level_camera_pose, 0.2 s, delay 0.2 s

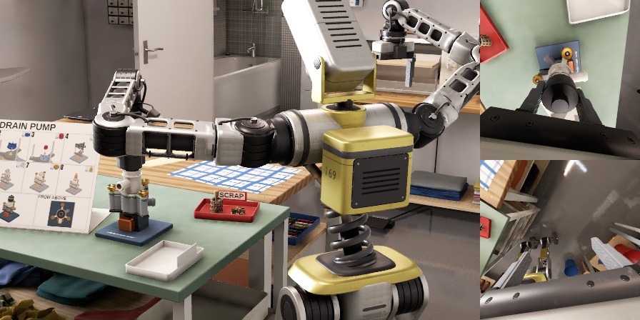R 434 345 2010, 0 100 0, 93 0 38, 110. L -280 506 1761, 0 100 0, -76 0 -65, 54. Base. Camera 704, 0 27 96, 100 0 0
R608586752500600500593500538110 L430627690500600500424500435054 B500500500

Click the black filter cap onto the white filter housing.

L430628690500600500424500435044
